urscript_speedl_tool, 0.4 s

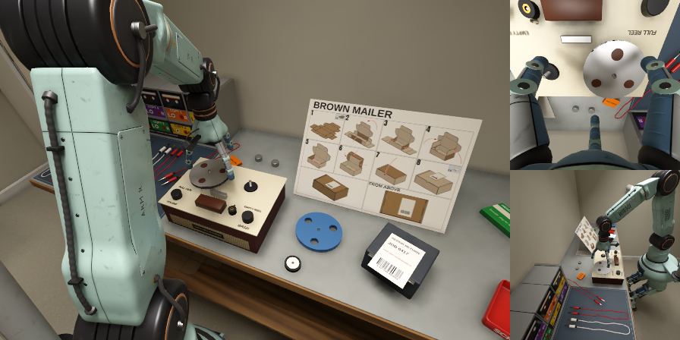R -151 472 596, 1 100 -1, -57 1 82, 142, tips 0 -79 147, 69 39 147, -69 40 147. Base. Camera 1454, -6 65 76, 100 8 0

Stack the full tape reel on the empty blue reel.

speedl(in_tool([0.038, 0.069, 0.085, 0.00, 0.00, 0.00]), a=5)
rq_move(0)
set_thumb([0.000, 0.000, 0.000])
set_index([0.000, 0.000, 0.000])
set_middle([0.000, 0.000, 0.000])
set_base([0.000, 0.000, 0.000])
